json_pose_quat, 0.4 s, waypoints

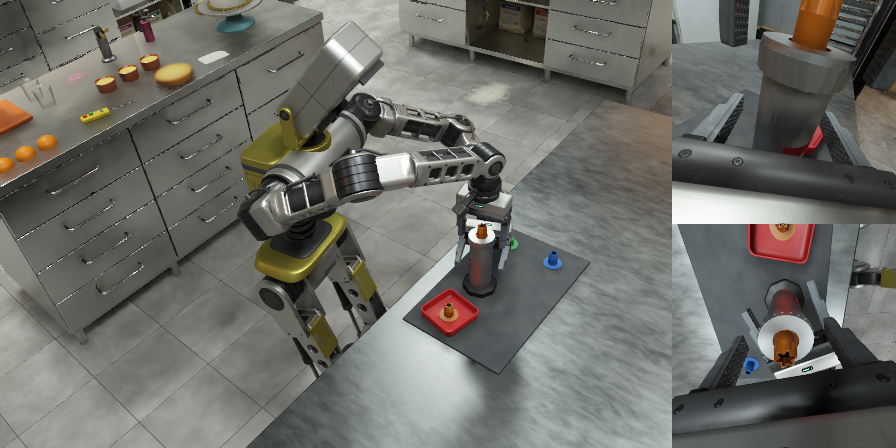R 465 20 174, -1 0 -100, -100 3 1, 88. L 467 1 102, 17 -98 -9, -99 -17 0, 88. Base. Camera 825 -1008 1157, -45 61 -65, 85 51 -12
{"right": {"position": [0.465, 0.020, 0.174], "rotation": [0.002, 0.695, -0.719, -0.002], "gripper": 0.088}, "left": {"position": [0.467, 0.001, 0.102], "rotation": [0.434, 0.564, -0.477, 0.516], "gripper": 0.088}, "base": [0.000, 0.000, 0.000]}

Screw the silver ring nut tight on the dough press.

{"right": {"position": [0.454, -0.003, 0.233], "rotation": [0.002, 0.720, -0.694, -0.002]}, "left": {"position": [0.460, 0.048, 0.110], "rotation": [0.435, 0.564, -0.476, 0.516]}}
